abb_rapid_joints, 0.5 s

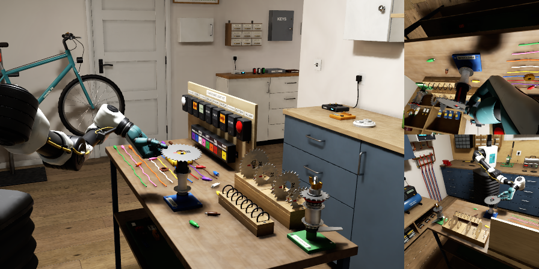R joints 56 -9 37 -64 -96 -72, 587 -323 186, -15 -99 7, 24 -10 -97, 0, tips 15 43 124, 16 53 125, 6 45 63, -10 43 56, -22 42 51. Torso joints 378. Base. Camera -687 -718 581, 95 20 -25, 21 -98 1
MoveAbsJ [56.0,-9.1,36.8,-63.5,-95.7,-71.7], vmax, fine, tool0;
g_MoveTo 0.0;
Set_thumb [14.6,42.5,124.3];
Set_index [16.4,52.8,125.4];
Set_middle [6.3,44.9,63.1];
Set_ring [-9.9,43.2,55.8];
Set_little [-22.0,42.0,50.9];
Set_torso [378.5];
Set_base [0.0,0.0,0.0];

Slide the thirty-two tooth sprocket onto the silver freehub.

MoveAbsJ [53.5,-6.3,41.8,-62.7,-97.0,-73.6], vmax, fine, tool0;
Set_thumb [20.6,75.5,107.2];
Set_index [23.4,21.2,107.4];
Set_middle [6.3,45.0,63.1];
Set_ring [-10.0,42.5,56.0];
Set_little [-21.3,41.1,50.8];
Set_base [0.0,0.0,2.4];
